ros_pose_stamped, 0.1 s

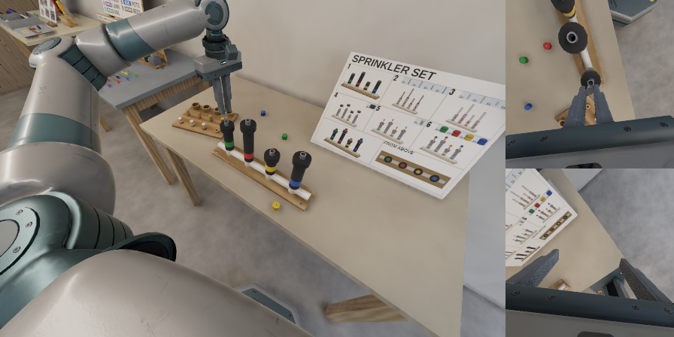R 603 -347 418, 0 0 -100, -83 -55 0, 128. L 569 385 217, 1 0 -100, -94 35 0, 16. Base. Camera 123 37 572, 56 31 -77, 48 -88 0
right_pose: {position: {x: 0.6031, y: -0.3470, z: 0.4182}, orientation: {x: -0.881, y: 0.472, z: -0.001, w: 0.000}}
right_gripper: {position: 0.1280}
left_pose: {position: {x: 0.5687, y: 0.3854, z: 0.2174}, orientation: {x: -0.571, y: 0.821, z: 0.000, w: 0.004}}
left_gripper: {position: 0.0155}
base: {forward: 0.0000, left: 0.0000, turn_left: 0.000}

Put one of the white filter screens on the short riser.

right_pose: {position: {x: 0.6033, y: -0.3469, z: 0.4182}, orientation: {x: -0.881, y: 0.472, z: -0.001, w: 0.000}}
left_pose: {position: {x: 0.5627, y: 0.3760, z: 0.2174}, orientation: {x: -0.588, y: 0.809, z: 0.000, w: -0.001}}
left_gripper: {position: 0.0127}
base: {forward: 0.0000, left: -0.0001, turn_left: 0.000}
